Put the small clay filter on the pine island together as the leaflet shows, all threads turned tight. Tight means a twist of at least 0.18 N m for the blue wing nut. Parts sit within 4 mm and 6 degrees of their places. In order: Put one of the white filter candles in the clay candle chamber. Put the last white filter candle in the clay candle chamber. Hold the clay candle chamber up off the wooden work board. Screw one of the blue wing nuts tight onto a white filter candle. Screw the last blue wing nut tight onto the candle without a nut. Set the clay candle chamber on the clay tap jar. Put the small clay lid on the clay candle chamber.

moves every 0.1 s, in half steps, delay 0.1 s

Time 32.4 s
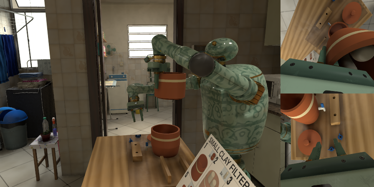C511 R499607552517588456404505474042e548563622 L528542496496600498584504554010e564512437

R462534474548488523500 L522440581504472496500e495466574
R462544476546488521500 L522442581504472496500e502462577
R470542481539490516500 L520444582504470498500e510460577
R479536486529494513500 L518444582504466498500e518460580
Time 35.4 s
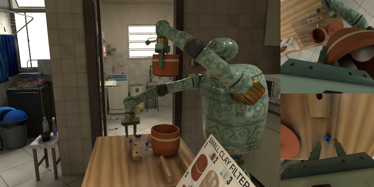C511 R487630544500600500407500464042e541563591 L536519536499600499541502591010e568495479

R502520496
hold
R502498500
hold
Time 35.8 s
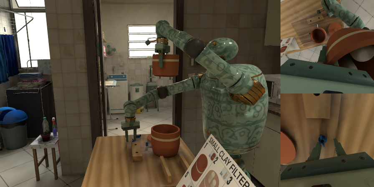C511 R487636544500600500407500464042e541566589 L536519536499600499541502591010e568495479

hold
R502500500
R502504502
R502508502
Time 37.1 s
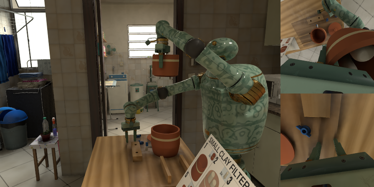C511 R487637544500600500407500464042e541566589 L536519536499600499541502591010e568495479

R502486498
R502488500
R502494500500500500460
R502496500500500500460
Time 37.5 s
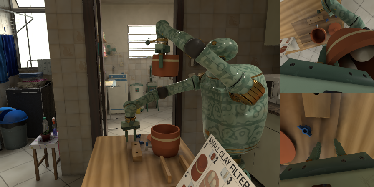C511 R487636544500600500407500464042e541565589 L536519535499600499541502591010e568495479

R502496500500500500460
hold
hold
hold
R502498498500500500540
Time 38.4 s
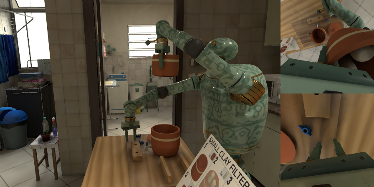C511 R487636544501600500407500464042e541565589 L536520536499600499541502591010e568495479

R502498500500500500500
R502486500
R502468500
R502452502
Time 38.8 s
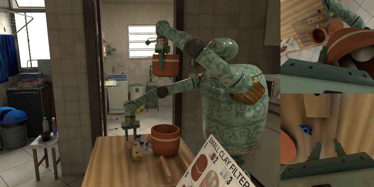C511 R487634544500600500407500464042e541565590 L536520536499600499541502591010e568496479

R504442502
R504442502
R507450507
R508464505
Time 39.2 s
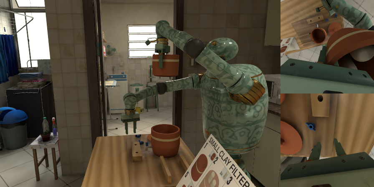C511 R487622545500600500407500464042e540558593 L536520536499600499541502591010e568495479

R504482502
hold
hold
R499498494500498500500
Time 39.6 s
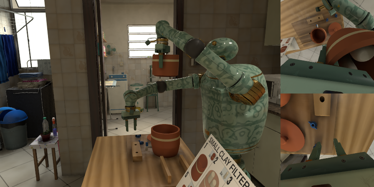C511 R488619545500600500407500464042e540556595 L536520536499600499541502591010e568496479

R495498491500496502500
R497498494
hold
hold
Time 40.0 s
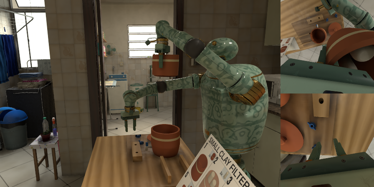C511 R487619544500600500407500463042e539556594 L536520536499600499541502591010e568495479

hold
R521496490
R540496482500504500500
R557498475500506500500
R567498470500506500500
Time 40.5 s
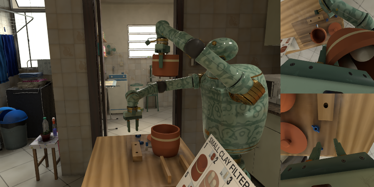C511 R492619542500600500407500465042e540556596 L536520535499600499541502591010e568495479

R559498472500506498500
R544498480500504498500
R525498488500502500500
hold
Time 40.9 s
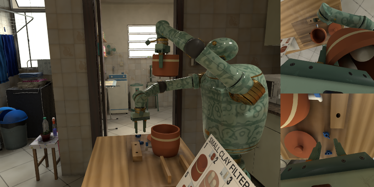C511 R503619536500600500405500468042e540557598 L536520535499600499541502591010e568495479

hold
hold
R502522500
R502544500e505534494
R502554500
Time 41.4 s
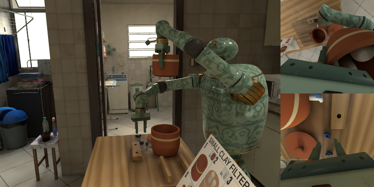C511 R503621536500600500405500468042e540558598 L536519536499600499541502591010e568495479

R502556500500502500500
R504550498
R502540496
R502520496
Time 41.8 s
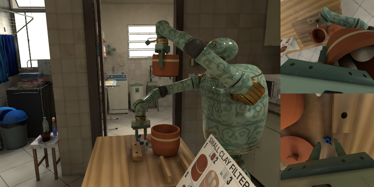C511 R504633536501600500405501469042e542566597 L536519536499600499541502591010e568496479

R502506498
hold
hold
hold
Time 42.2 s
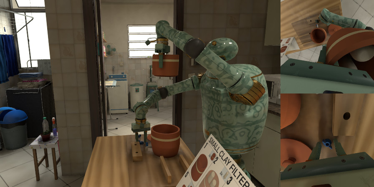C511 R504636536500600500405500469042e542567596 L536519536499600499541502591010e568496479

R502500500
R502506502
R502508504
R502508504
R502510504
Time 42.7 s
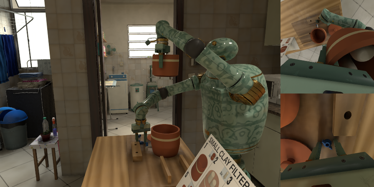C511 R503638536500600500405500469042e542568596 L536519536499600499541502591010e568496479

R502498500 L502490500
hold
hold
hold
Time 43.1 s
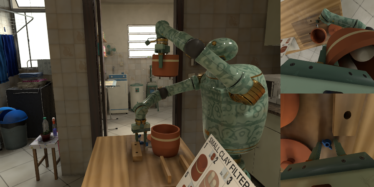C511 R503638536500600500405500469042e542568596 L535520535499600499541502591010e568496479

hold
hold
R502492500
R502486500
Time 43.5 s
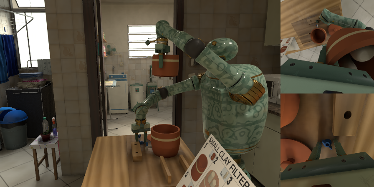C511 R503637536500600500405500469042e542568596 L536520535499600499541502591010e568496479

R502488498
R502494498500498500460
R502496500500498500460
R502498500500500500470
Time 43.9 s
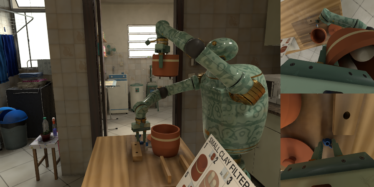C511 R503636536500600500405500468018e542567596 L536520535499600499541502591010e568496479

hold
hold
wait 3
R502478498
R502456498
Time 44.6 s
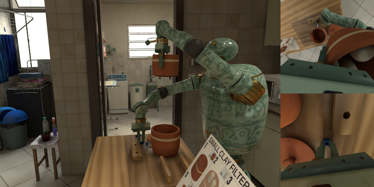C511 R504635536501600500405501468017e542567596 L536520535499600499541502591010e568496479

R508442499496500498500
R518436500491498491500
R538426502474492475500
R558418502458486460500
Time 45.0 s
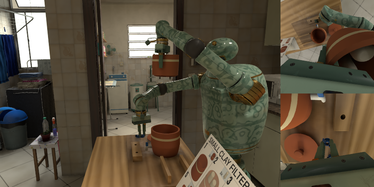C511 R506623536506600494406503467017e541561599 L536520535499600499541502591010e568496479

R570412501448484455500
R575410497444484452500
R582414482442484454500
R588420466442486456500e524552526
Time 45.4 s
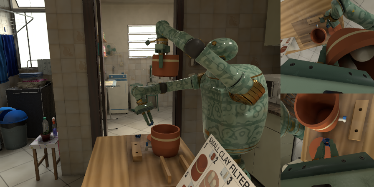C511 R521603536539583460414517452017e544561613 L536520535499600498541502591010e568496479

R591422459440488456500
R589424455438490456500
R585424456438492458500
R579424458438494458500
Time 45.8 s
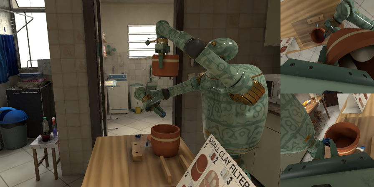C511 R540587527564543436425517436017e550574617 L536520535499600499541502591010e568496479

R568426463438496458500
R559428470436500459500
R548428481436502459500
R535428493436504457500
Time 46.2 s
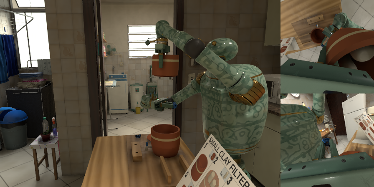C511 R554571520571490430430507429017e559591613 L536520535499600499541502591010e568496479

R519432510438506458500
R506436525438508456500
R490442539438508456500
R479450552440510456500
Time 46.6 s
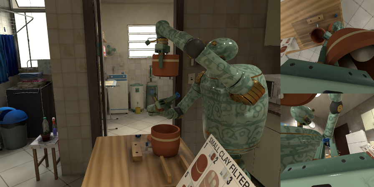C511 R556556523556439444428496431017e573608605 L536520535499600499541502591010e568496479

R467462565442512454500
R458474576442514452500
R452486582444514452500
R448498581448514455500
